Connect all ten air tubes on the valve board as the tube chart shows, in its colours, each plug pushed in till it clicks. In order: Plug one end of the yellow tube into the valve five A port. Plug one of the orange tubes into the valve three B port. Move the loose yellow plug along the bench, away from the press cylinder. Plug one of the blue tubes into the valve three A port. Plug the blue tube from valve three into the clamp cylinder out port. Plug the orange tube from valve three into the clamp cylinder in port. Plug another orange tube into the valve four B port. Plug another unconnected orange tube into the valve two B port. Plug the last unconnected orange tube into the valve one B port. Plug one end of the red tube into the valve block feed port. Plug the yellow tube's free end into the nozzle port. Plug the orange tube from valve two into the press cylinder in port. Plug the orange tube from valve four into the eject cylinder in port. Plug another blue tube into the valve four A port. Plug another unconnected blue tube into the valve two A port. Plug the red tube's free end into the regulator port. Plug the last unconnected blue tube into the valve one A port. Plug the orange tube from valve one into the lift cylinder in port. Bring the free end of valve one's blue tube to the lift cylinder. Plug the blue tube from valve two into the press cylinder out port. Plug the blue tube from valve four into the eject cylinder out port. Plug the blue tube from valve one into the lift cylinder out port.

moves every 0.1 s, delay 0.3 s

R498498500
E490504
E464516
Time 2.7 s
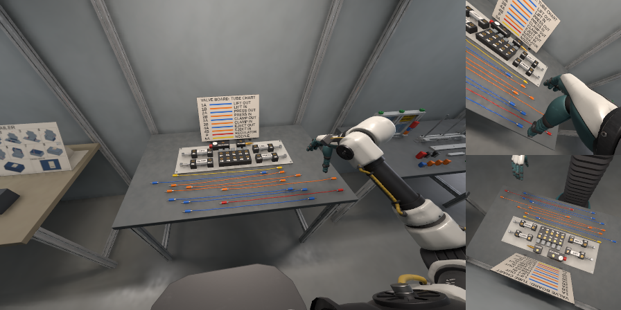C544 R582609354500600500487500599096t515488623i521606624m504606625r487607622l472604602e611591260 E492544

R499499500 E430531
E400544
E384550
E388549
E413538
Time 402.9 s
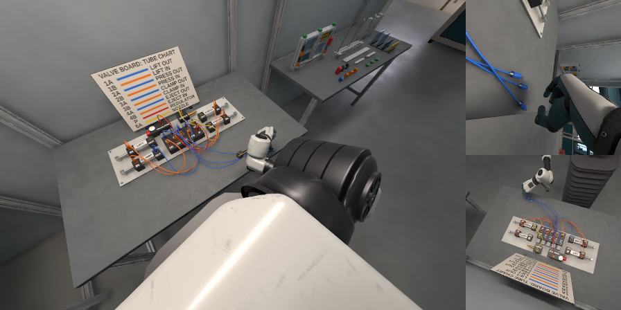C560 R547659353561578509486499599010t517529607i518565607m506543574r490540566l478539559e581609271 E455560

hold
hold
hold
hold
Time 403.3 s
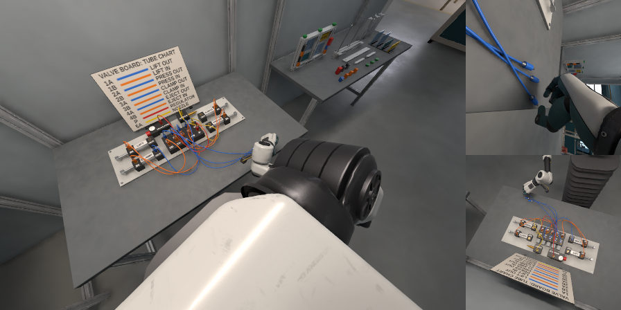C560 R550665351561579509486500599010t517529607i518565607m506543574r490540566l478539559e581609270 E455560

R497499501
hold
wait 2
R499505501500499500500
R499511501500497500500
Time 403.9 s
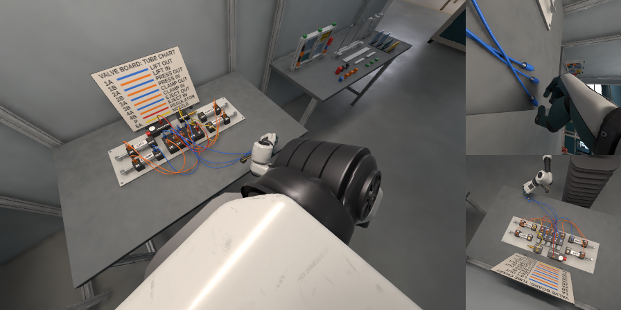C560 R549665352561579509486500599010t517529607i518565607m506543574r490540566l478539559e580609270 E455560

R499514501500496500500
R499514500500496500500
R499511500
R499508500
R499503500
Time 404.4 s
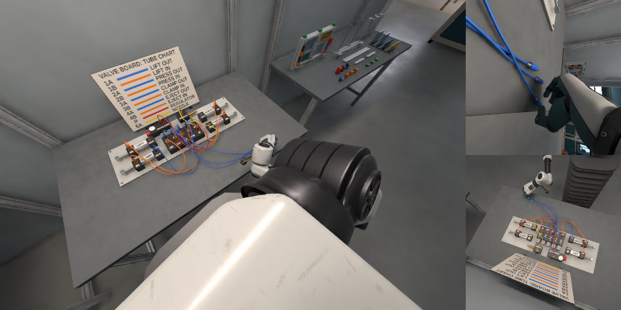C560 R549669352560579511483500598010t517529607i518565607m506543574r490540566l478539559e579610268 E455560

hold
Rt501501500
Ri500499501
hold
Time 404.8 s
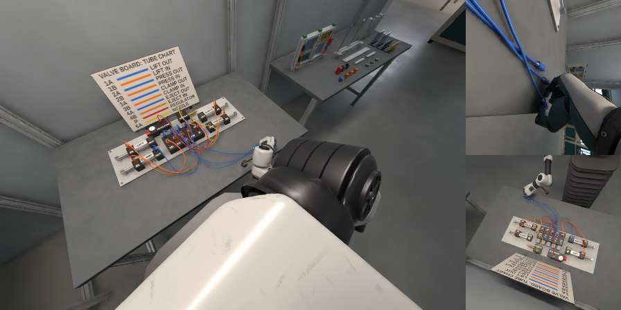C560 R549672352560579512481500598009t517529606i518565607m506543574r490540566l478539559e578611267 E455560

Rt501505500i501496500
R499501499i501495500
hold
Ri500496500
Ri500496500
Rt500498500i500499500
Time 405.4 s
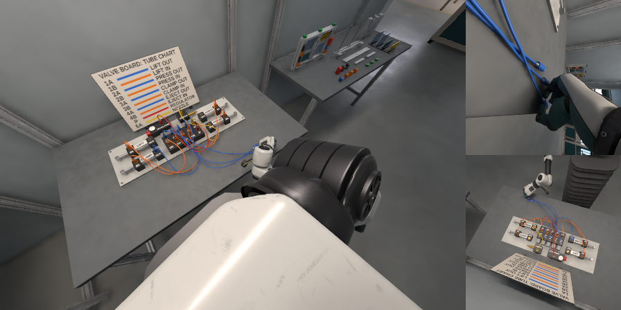C560 R549672352560579512481499598003t517534606i518561607m506543574r490540566l478539559e578611267 E455560

Rt501500499i501498499m500500498r500500498l501500498
Rt501501499m500500497r500500497
R500501499t501503499i501497499m500500497r500500497l501500497
Ri500497500m500500497r500500497
